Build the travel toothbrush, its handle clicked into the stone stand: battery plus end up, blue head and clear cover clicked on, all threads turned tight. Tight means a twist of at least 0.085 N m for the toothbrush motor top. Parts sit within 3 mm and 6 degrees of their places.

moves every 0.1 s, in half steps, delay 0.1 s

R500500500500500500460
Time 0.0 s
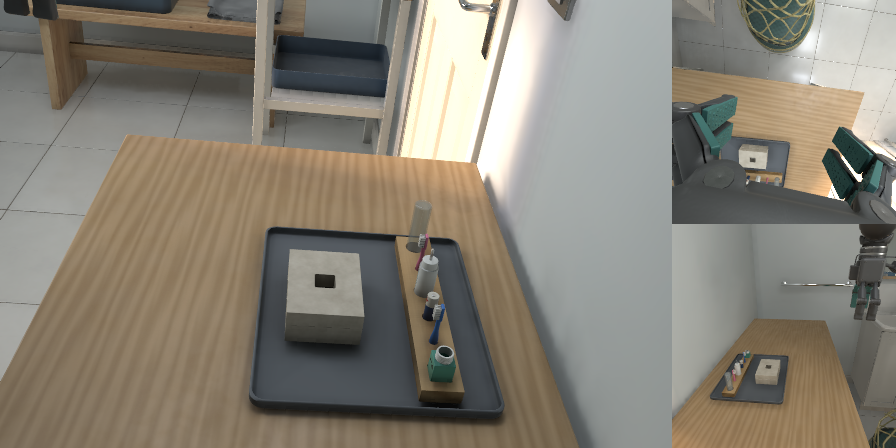C535 R431560434501600500515500599112e376443346

R505502498500498500460
R512506493500494500460
R529512485500486500460
R547520476500478500469
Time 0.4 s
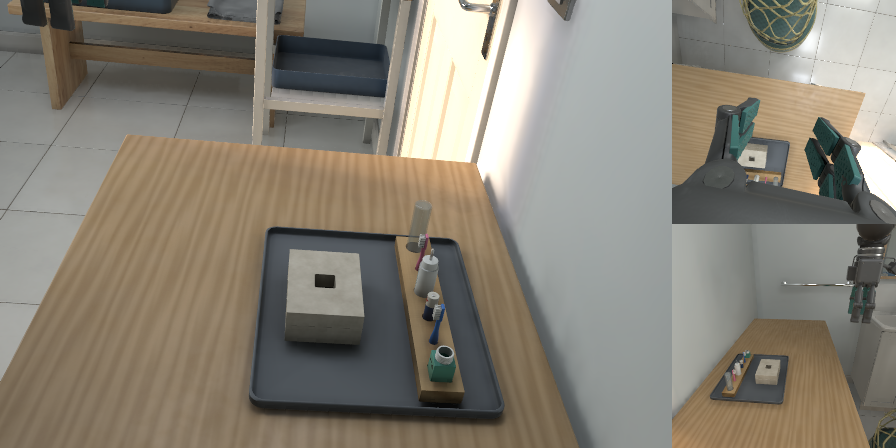C535 R433561433501600500511500599068e377444345

R566528465500470500500e555540464
R579532460500464500500e565550456
R586536455500460500500e566556454
R588536455500460500500e563558457
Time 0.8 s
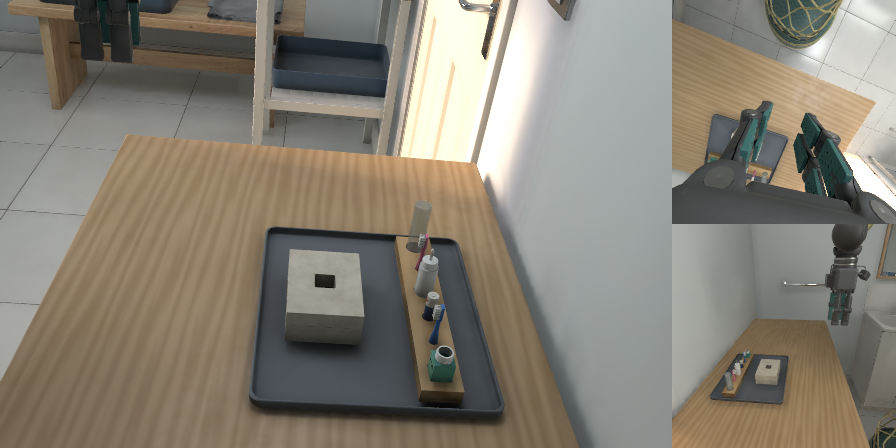C535 R448567425500600500487500599040e388452338

R585534456501460498500e557558459
R585534456501460498500e554560461
R586536455501460498500e552562465
R588536455498460499500e550564470
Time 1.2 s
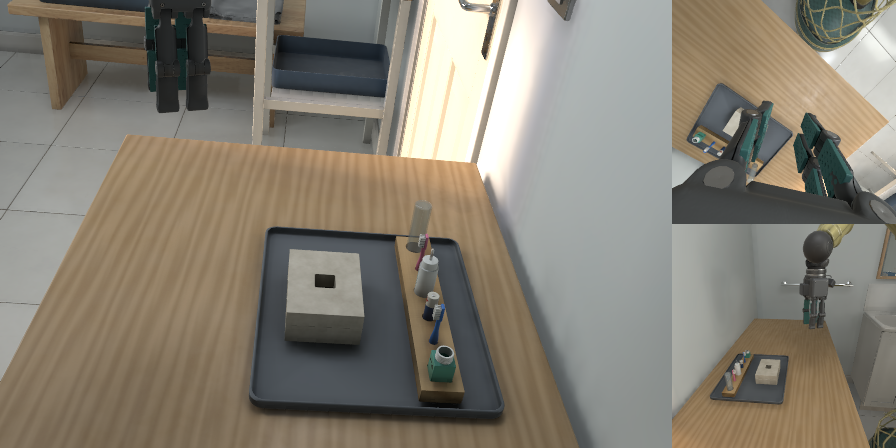C535 R467574416500600500458500591040e401465329

R588536455499460497500e546564473
R586534459501460498500e543564474
R585534456501460498500e542564478
R588534455501460498500e540564481
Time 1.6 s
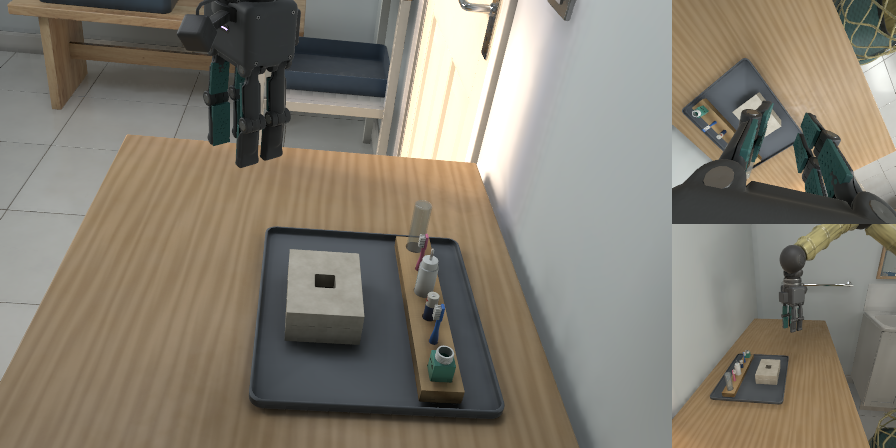C535 R486582406500600500433500574040e412479322

R588536455499460497500e538566485
R587536457499460497500e536568490
R585536456500460500500
R587534457501460498500
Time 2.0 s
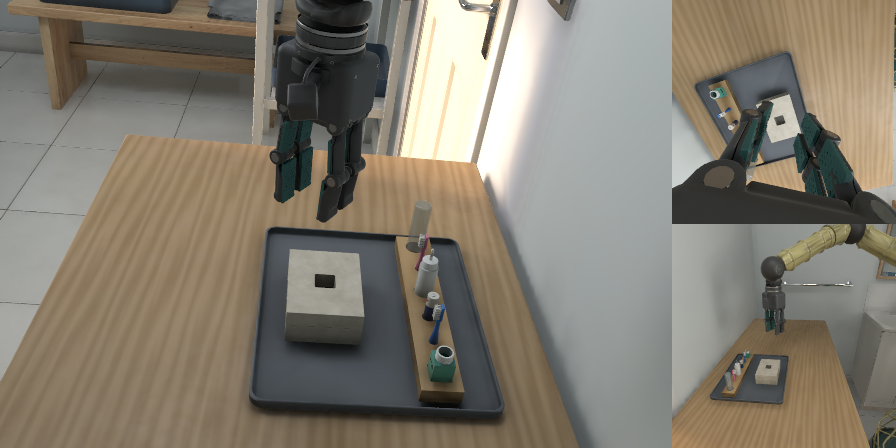C535 R505590396500600500414500551040e420494319

R587532457499460497500
R586532459499460497500e532570511
R585532461501460498500
R584534458501460498500
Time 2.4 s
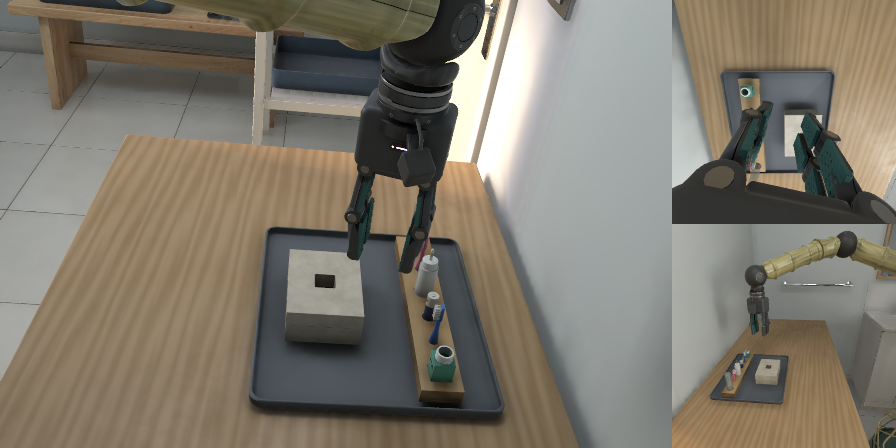C535 R524597387499600500403499523040e428509320

R572528466499466497500
R557522474499474497500
R541512484499482497500
R524506491499488497500
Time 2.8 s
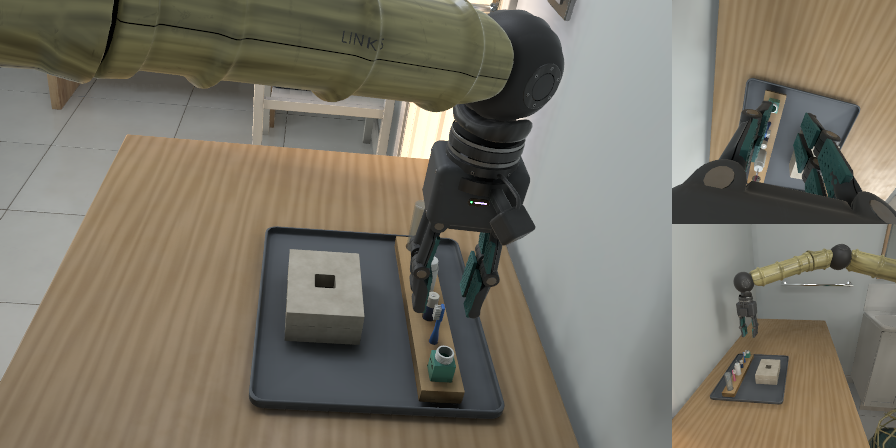C535 R539603379499600500400499500040e433523326

R511500496
hold
hold
hold
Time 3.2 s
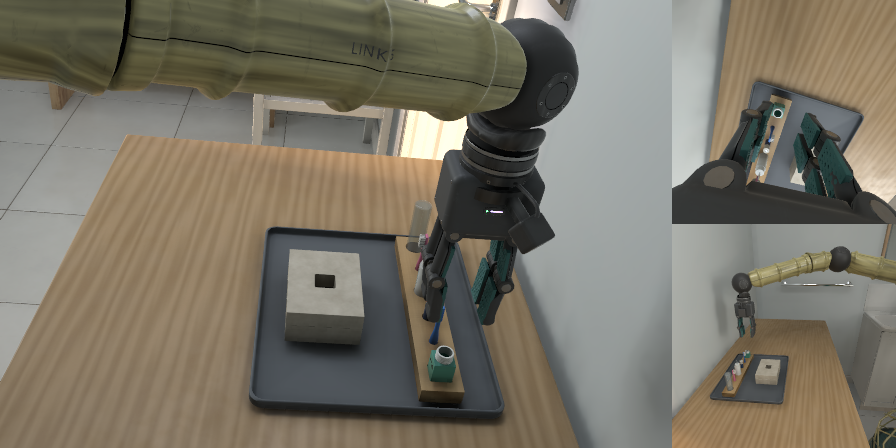C535 R541604378500600500400500496040e434526328

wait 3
R502506505
R503518508
R506540516e509532513
R510560520500502500500e512546521
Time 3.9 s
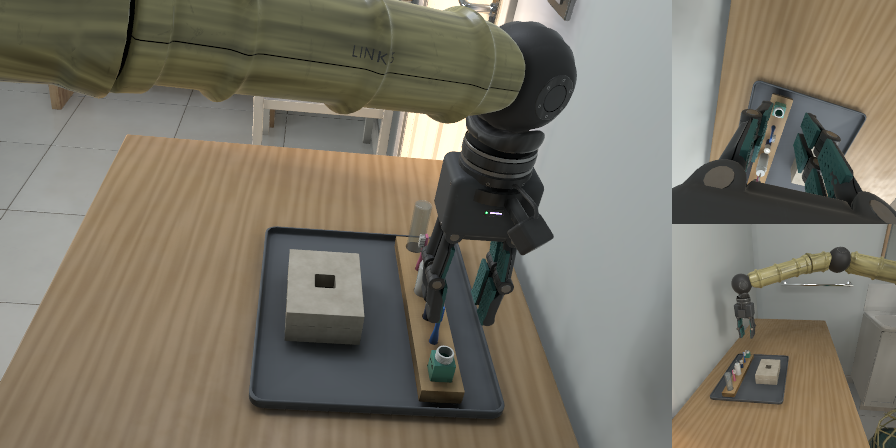C535 R541605379500600500400500496040e434527329

R507578517e511550519
R503582508
R498570504
R499552502
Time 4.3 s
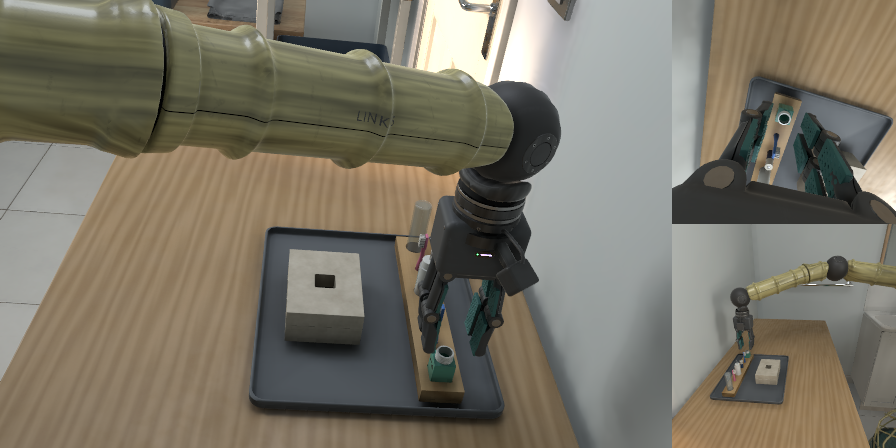C535 R543621382500600500400500497040e437537333

R499530502
R499516502
hold
hold
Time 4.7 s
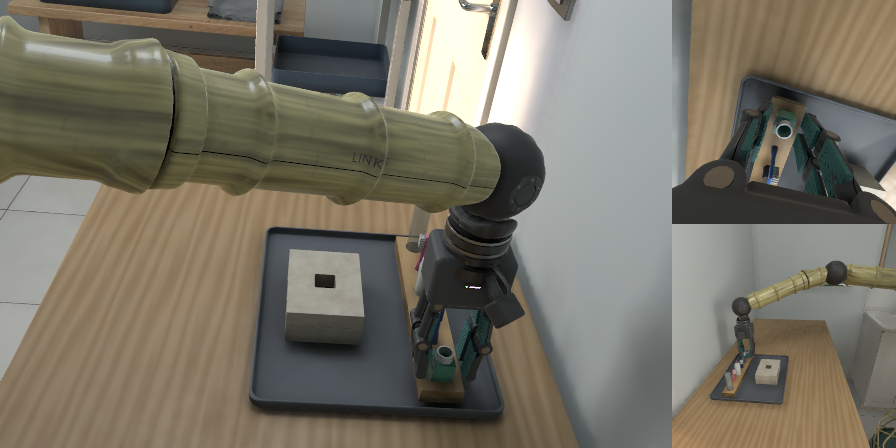C535 R543629383500600500400500497040e437541334

R500498500500500500460
hold
hold
hold
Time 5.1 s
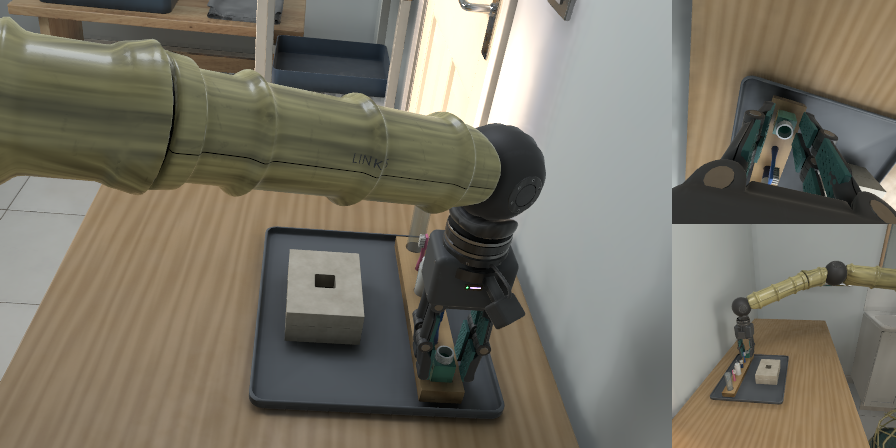C535 R543629383500600500400500497026e438541334

hold
hold
R500492500
R500482500
R498462499
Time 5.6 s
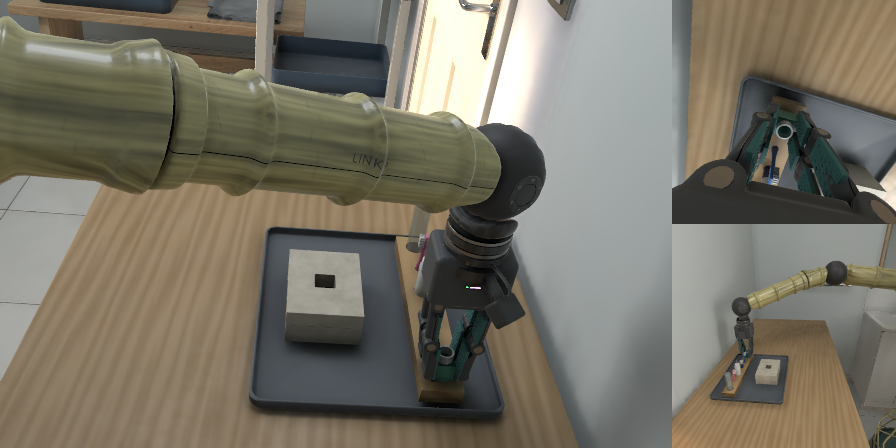C535 R543628383500600500400500497023e437541334

R491446500
R462444502e487446458
R433456510e478436439
R424474530e480446453
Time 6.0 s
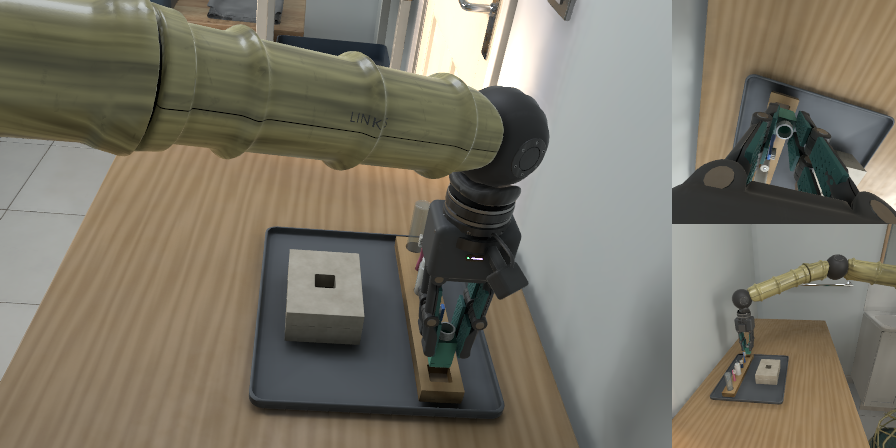C535 R540619383501600500400501497023e436532329

R425488555
R432498574
R438500579
R442502576501502503500
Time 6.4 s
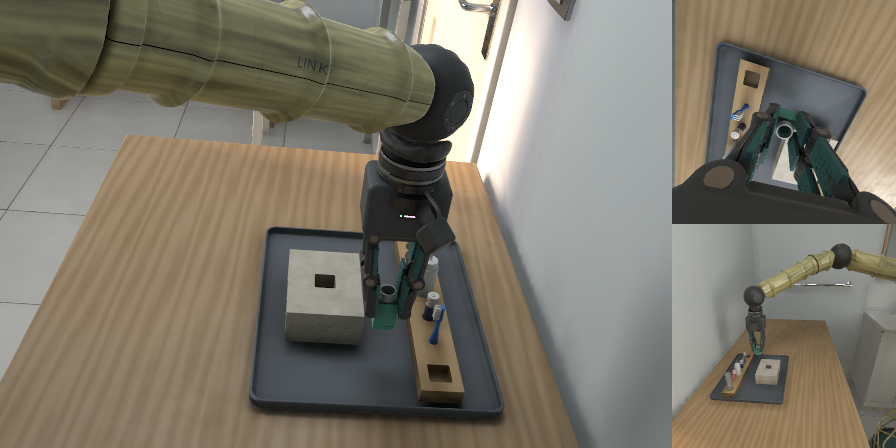C535 R524615393501600500400501497023e432521324

R447504570e499486520
R455506556e500490518
R468504540e500494513
R482502525
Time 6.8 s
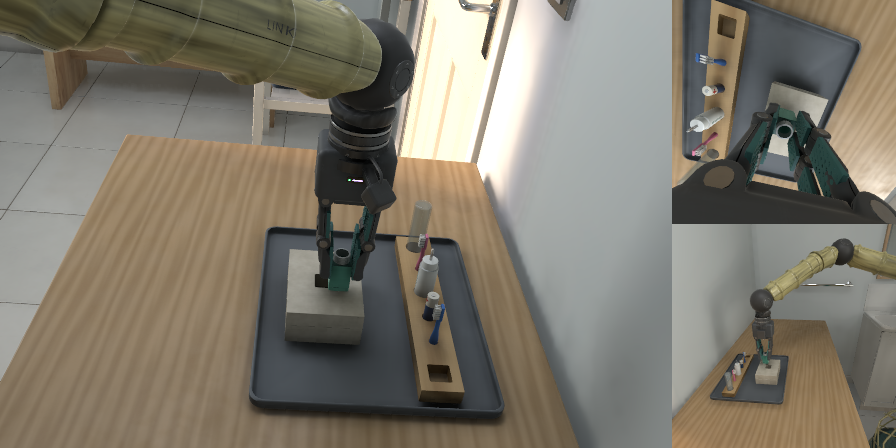C535 R512616407500600500400500498023e432517328

R491500514
hold
hold
hold
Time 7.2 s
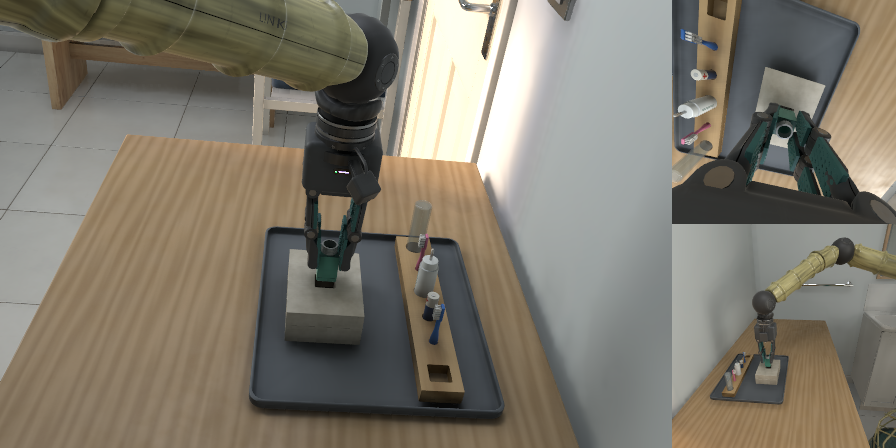C535 R510617411500600500400500498023e432517330

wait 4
R500502500
R500508500
R498510499
R498510499
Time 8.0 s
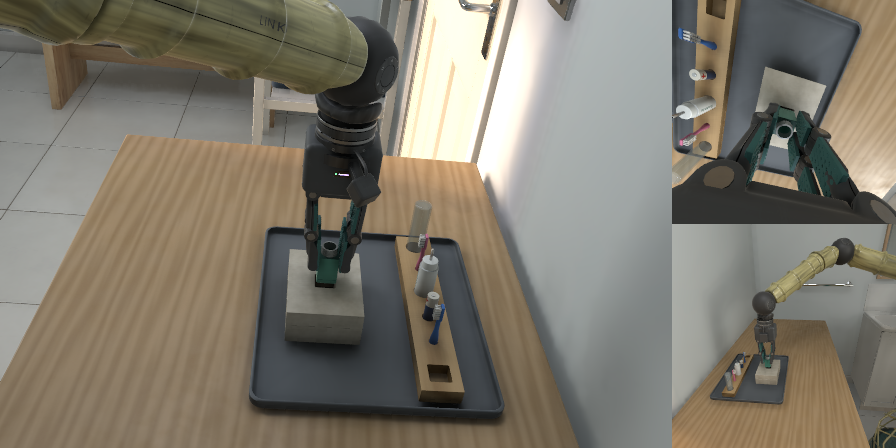C535 R510618411500600500400500498023e432517330

R500510500
R499512502
R499510502
hold
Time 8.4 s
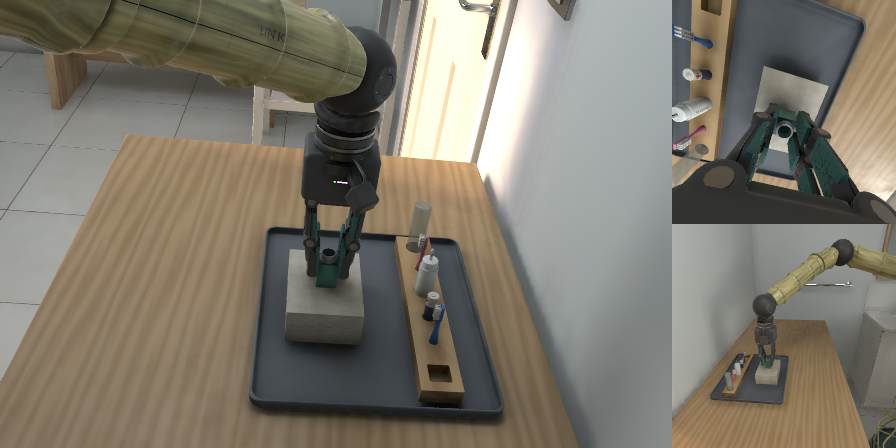C535 R510620411500600500400500498023e433518330

hold
R500506500
R500512500
R500516500
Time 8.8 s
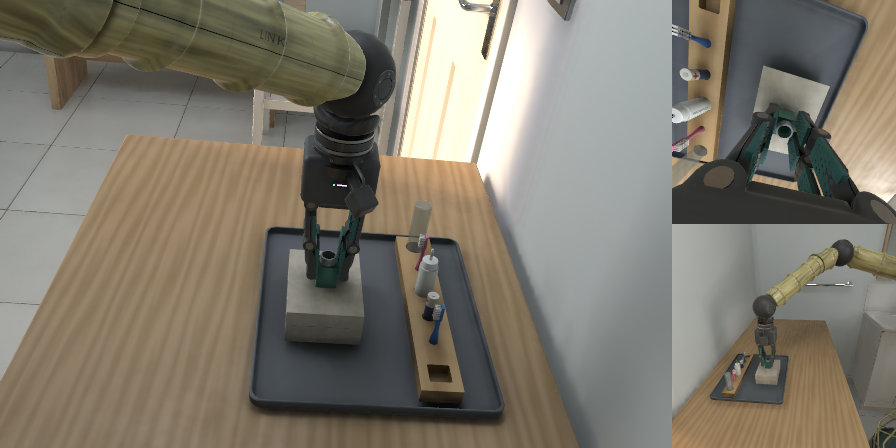C535 R510621411500600500400500498023e433519330

R500518500
R498520499
R498520499
R500522500e505518498
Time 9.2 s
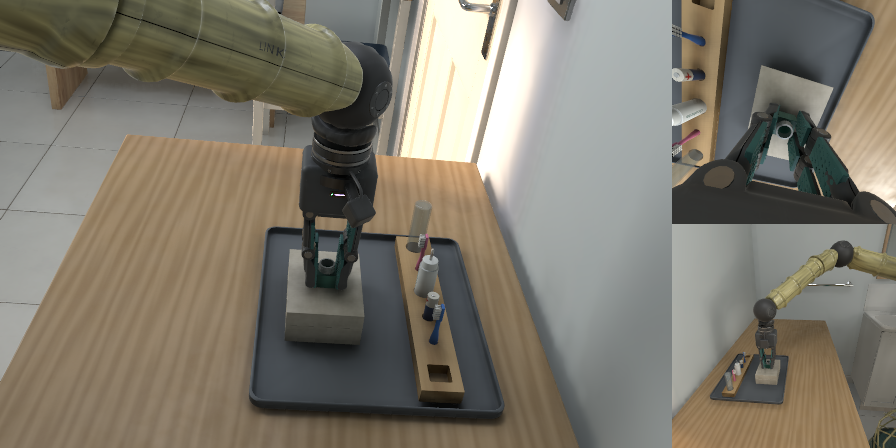C535 R510624411500600500400500498023e433520331

R500526500
hold
hold
R500522500
R500516500
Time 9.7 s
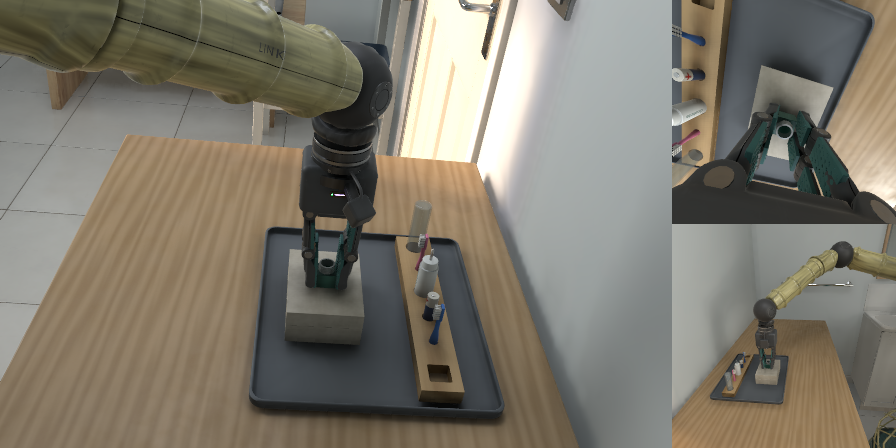C535 R510624411500600500400500498023e433521331

R500508500
R500502500
R500498500
R500496500
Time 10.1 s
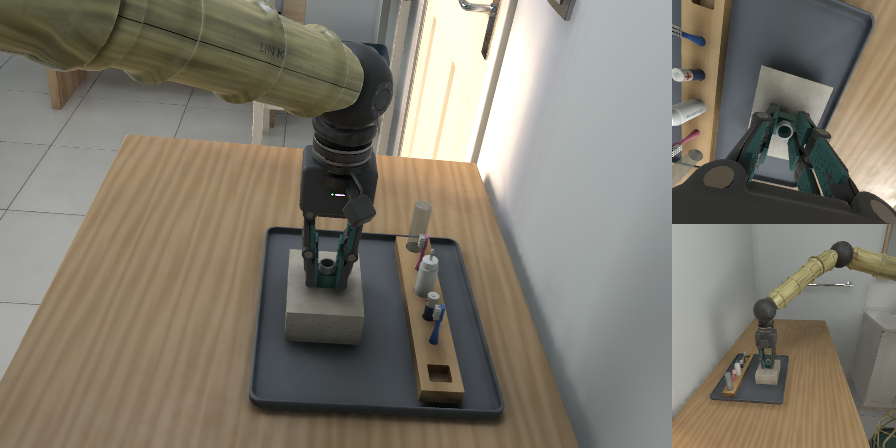C535 R510624411500600500400500498023e433520330

hold
hold
R500496500500500500517
hold
hold
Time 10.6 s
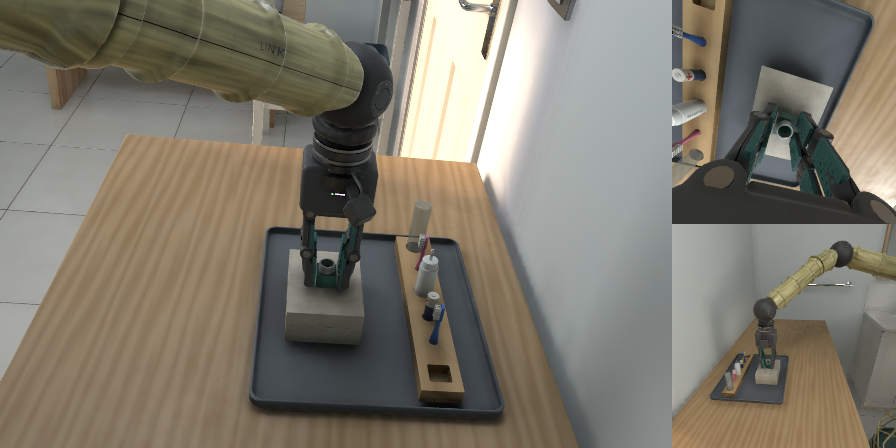C535 R510623411500600500400500498037e433520330

hold
R500496500
R500486500
R504468500
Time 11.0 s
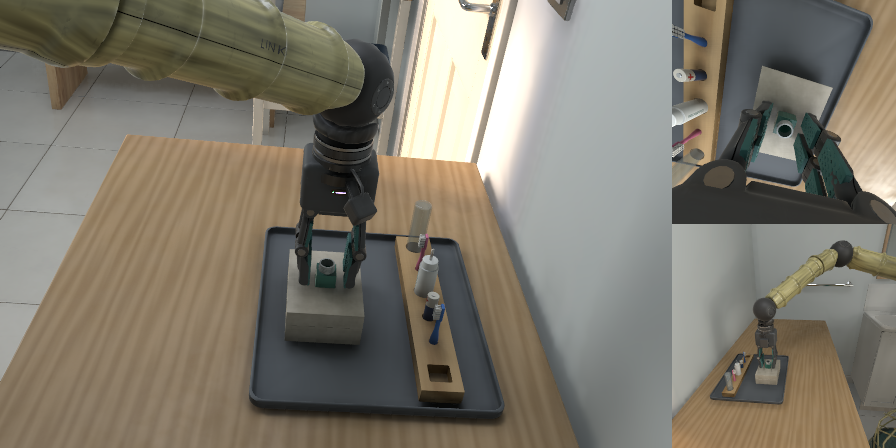C535 R510623411500600500400500498041e433520330

R514448498e494482499
R541448493e500498509
R577468488e511528528
R598490485500498500486e521550548
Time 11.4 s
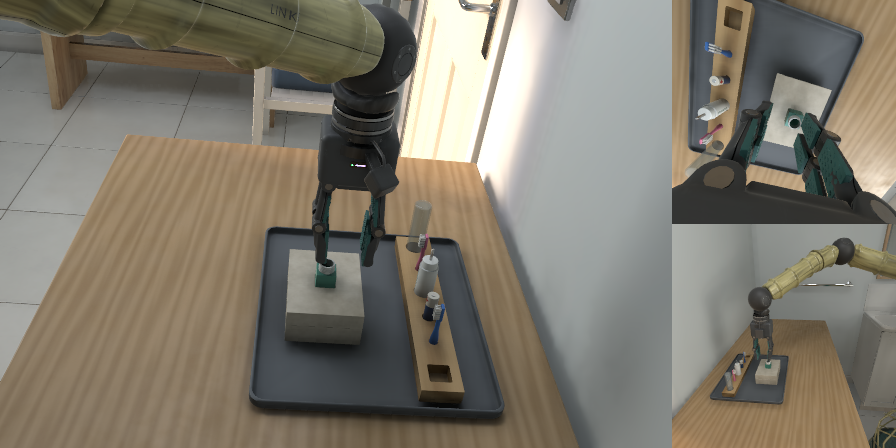C535 R516613410500600500400500498041e432517331

R603502483e522562557
R594500485e519562562
R574500489
R550500493
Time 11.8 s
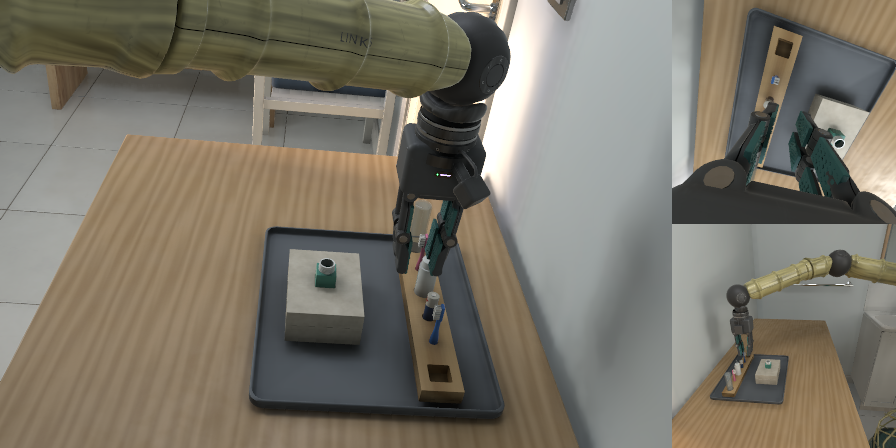C535 R537612406499600500400499497027e437530343

R529502496
R512500497
hold
hold
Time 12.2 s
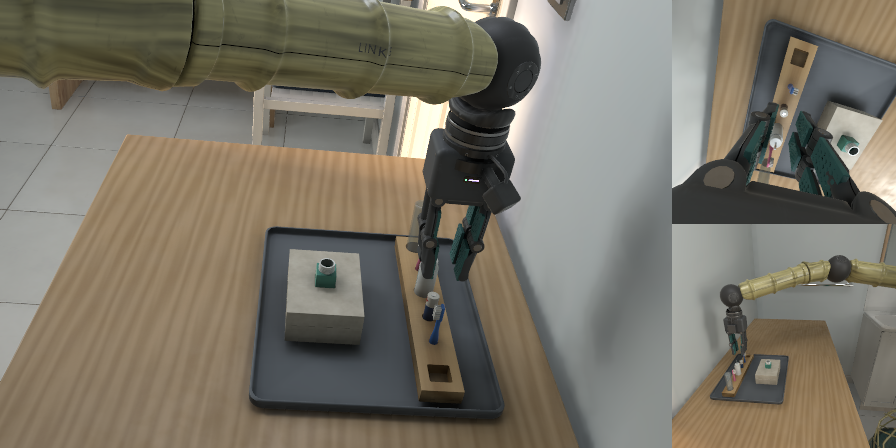C535 R542612405500600500400500497027e438535349

hold
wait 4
R499508502
R499516502
R500534500
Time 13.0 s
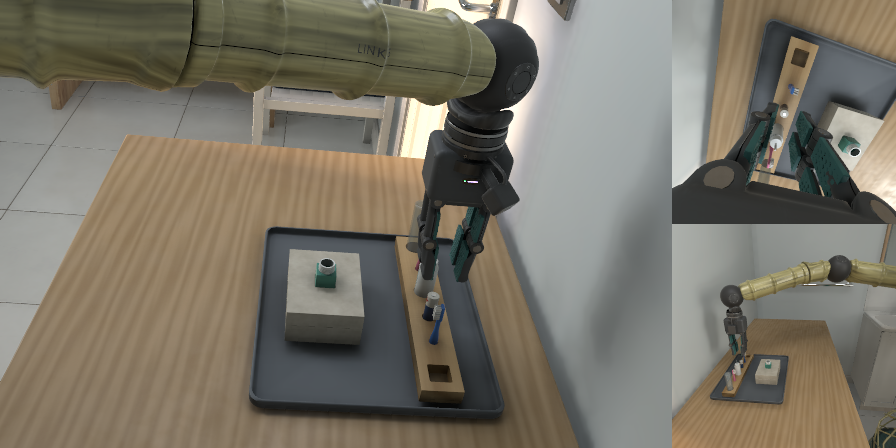C535 R542613405500600500400500497027e438535349

R500548500
R498550499
R500540500
R500524500
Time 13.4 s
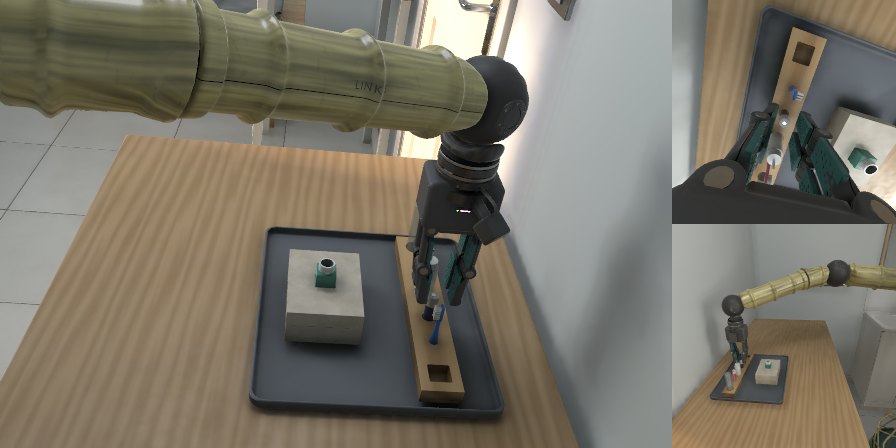C535 R542623405500600500400500497027e438540350

R500512500
hold
hold
R498500499500500500474
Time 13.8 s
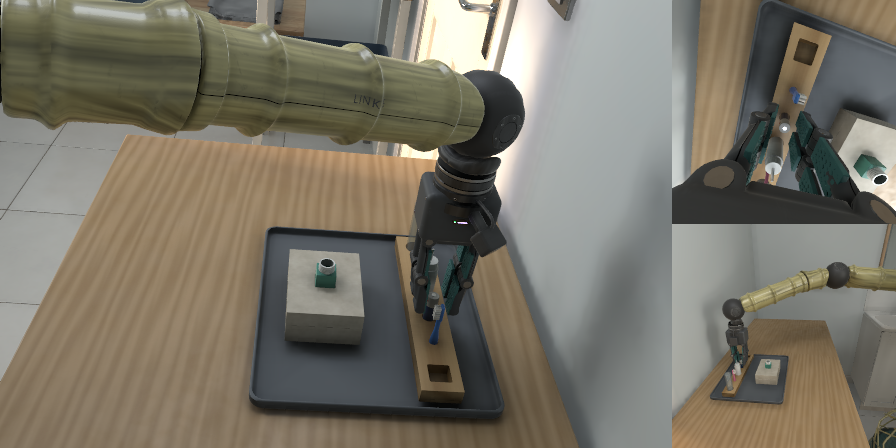C535 R542625405500600500400500497027e438542351

hold
hold
hold
hold
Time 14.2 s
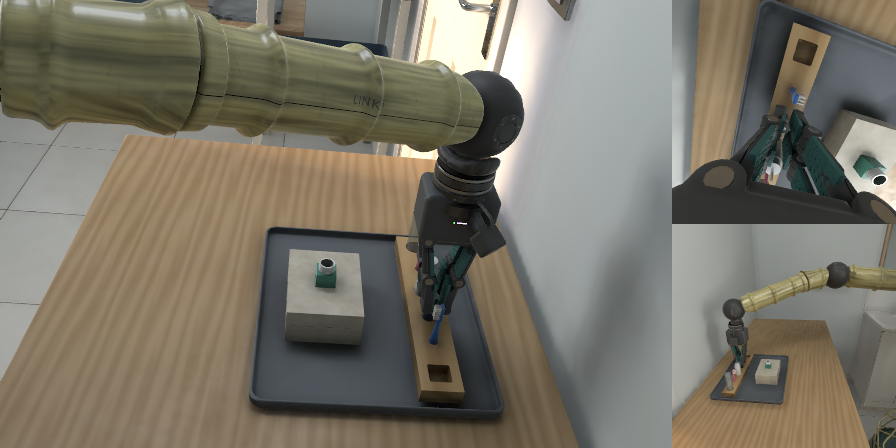C535 R542626405500600500400500497008e438542350

hold
R500492500
R500482500
R500460500e500484496
R493442501e498470486
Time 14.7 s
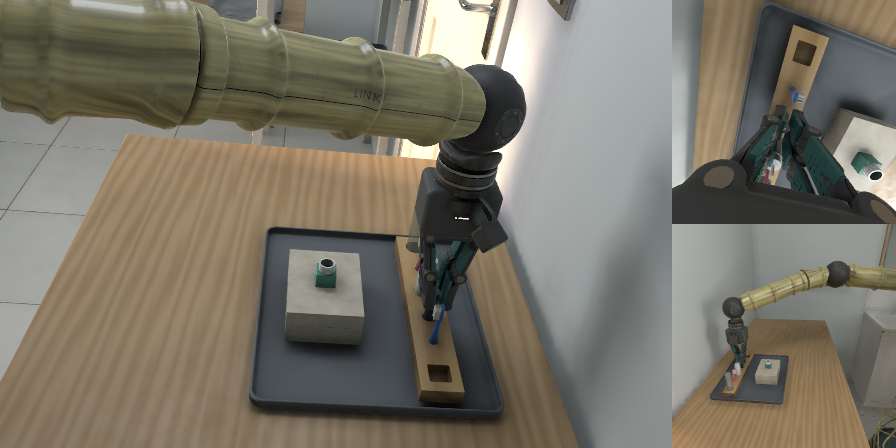C535 R542623405500600500400500497008e438541350

R469434501
R442436501
R424444506
R413460511e479428441
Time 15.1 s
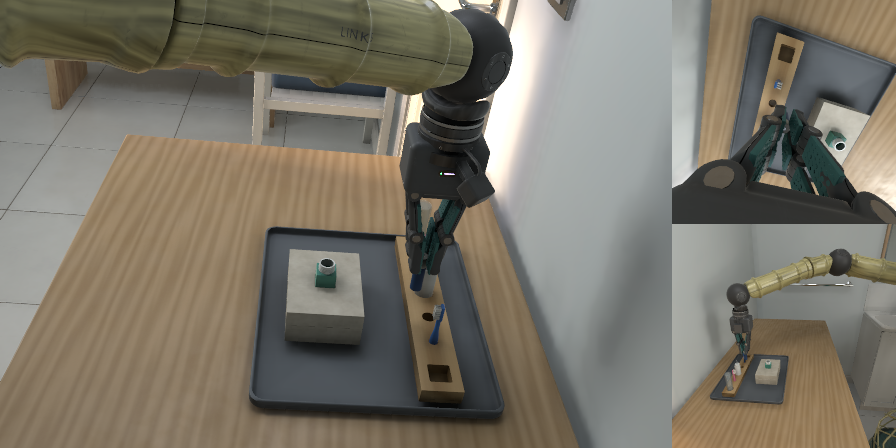C535 R534609405501600500400501497008e436529342

R409480519e479442450
R415494521500502504500e481456465
R429502519e487472476
R449504513
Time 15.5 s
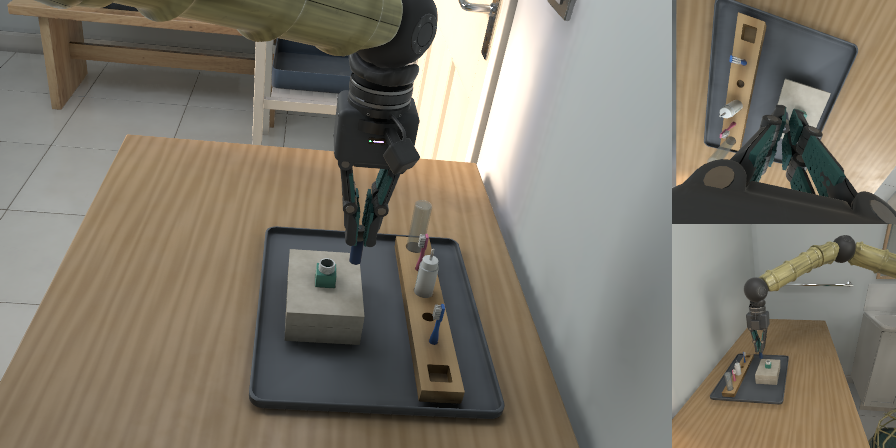C535 R516606409500600500400500498008e432515331

R472504509
R485502504
hold
R497500501
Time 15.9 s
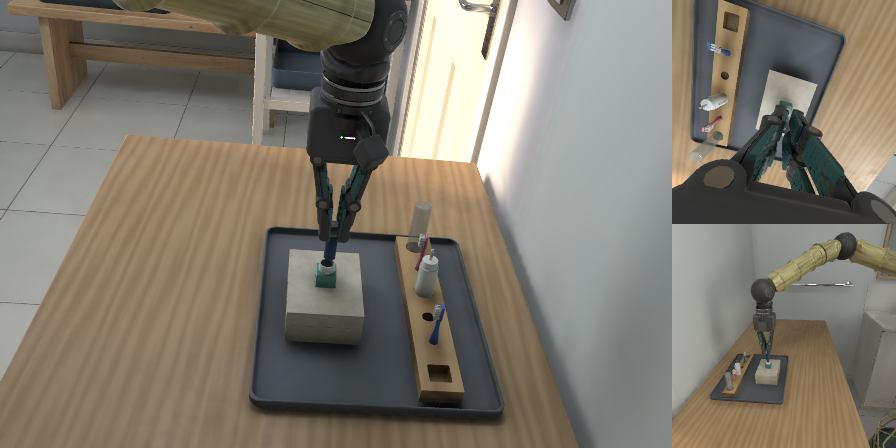C535 R510606410500600500400500498008e430512329

R499500502
hold
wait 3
R500502500
R500506500
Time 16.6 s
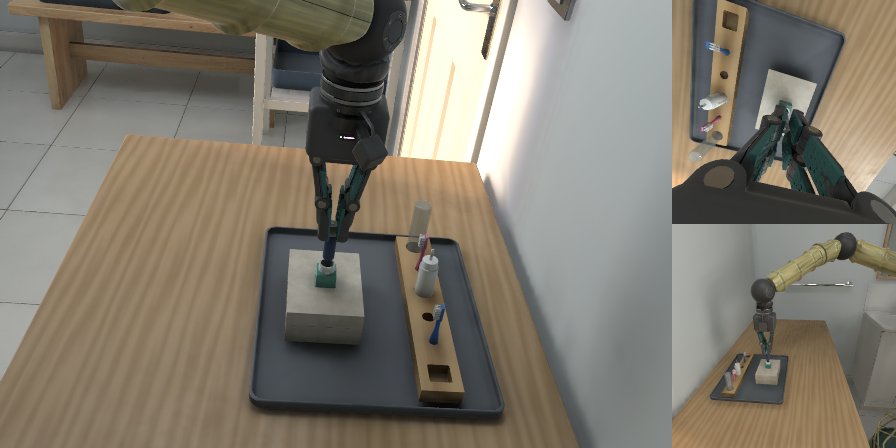C535 R510606411499600500400499498008e430512329

R498510499
R498512499501500498500
R500512500
R500510500
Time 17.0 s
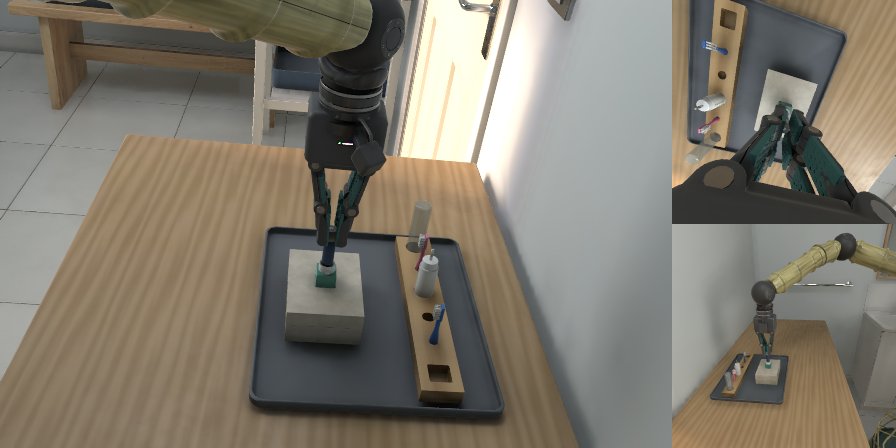C535 R510608410500600500400500498008e430512329

hold
hold
hold
hold
R499500502
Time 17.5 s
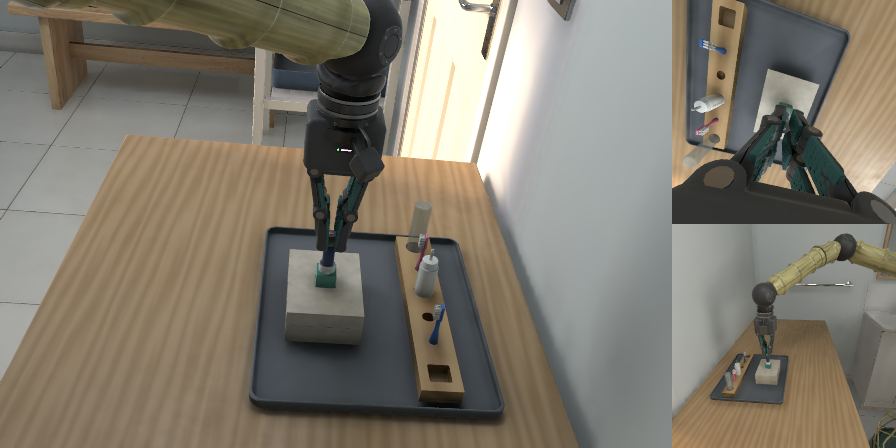C535 R510610410500600500400500498008e431513329

R499504502
R500510500
R500522500
R500532500
R499532502e507522499
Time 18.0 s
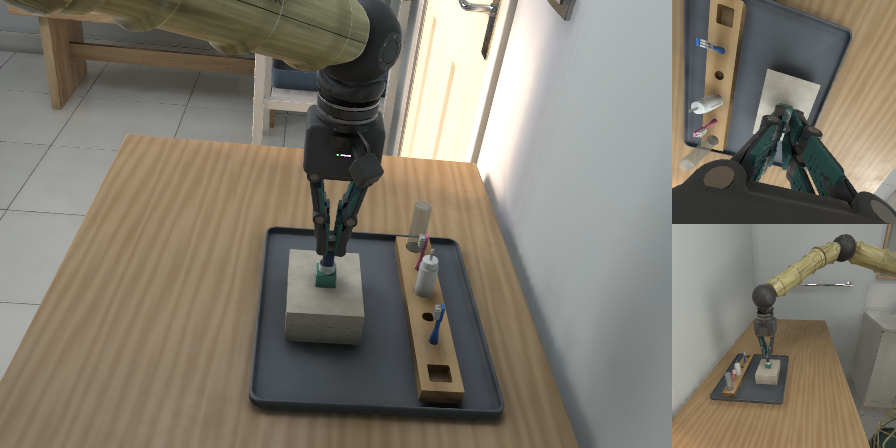C535 R510612410500600500400500498008e431514329

R499526502
R500516500
R500508500
hold
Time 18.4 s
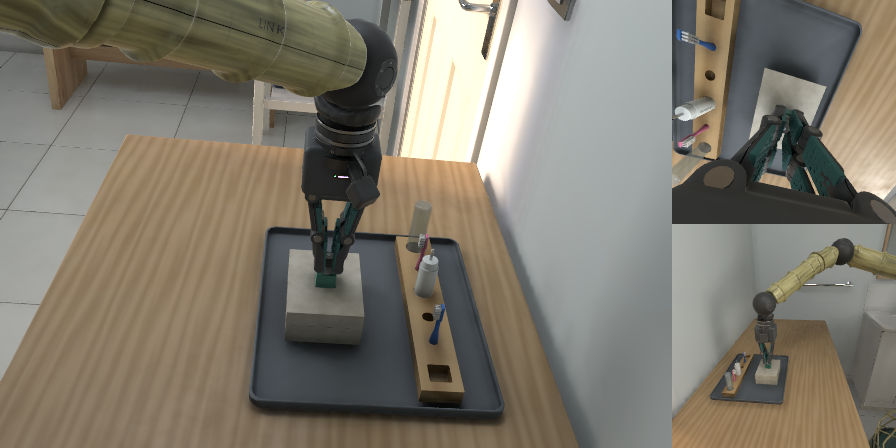C535 R510618410500600500400500498008e432518329

R500502500500500500518
hold
hold
R497498501
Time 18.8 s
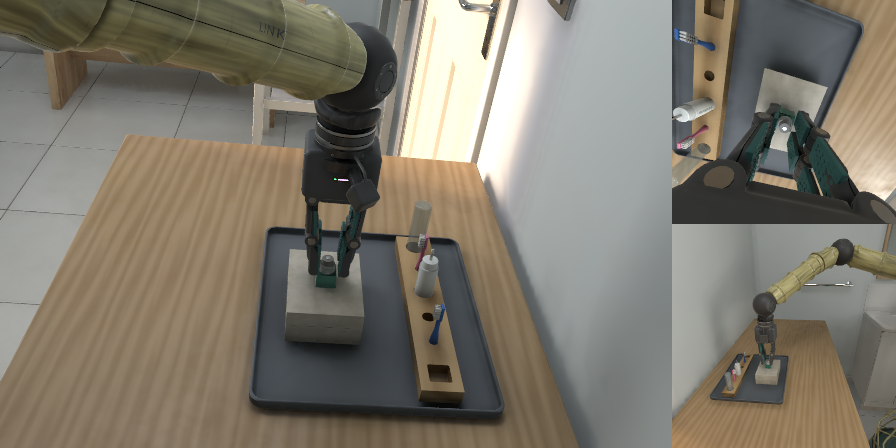C535 R510619410500600500400500498027e432518329

hold
hold
hold
R500492500
R504484502
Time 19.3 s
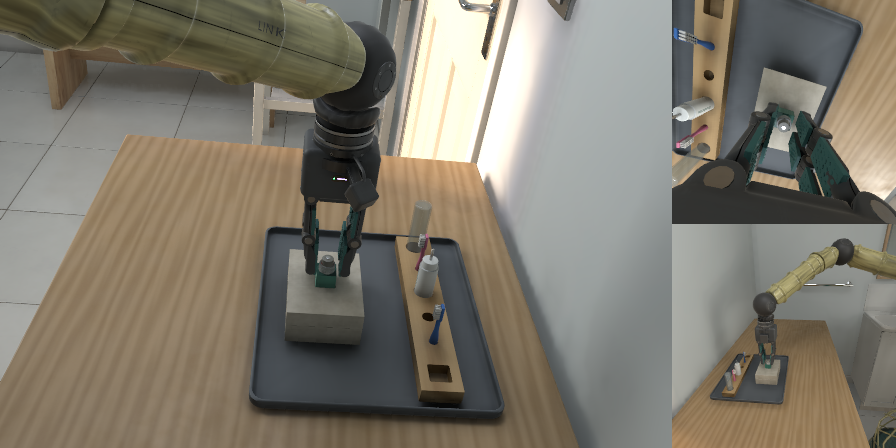C535 R510618410500600500400500498026e432518329

R520472505
R542468509498498499512
R570478516
R588492520e522554566
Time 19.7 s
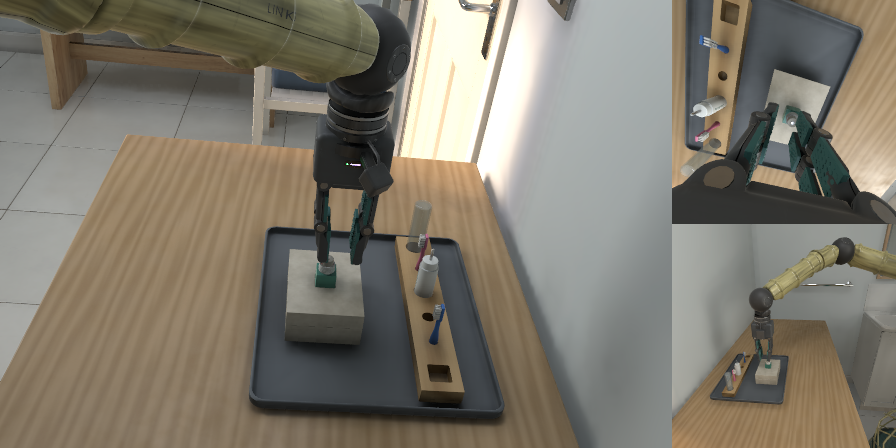C535 R514613411500600500400500497026e433517332

R596500521
R593502520
R575500518
R554500512
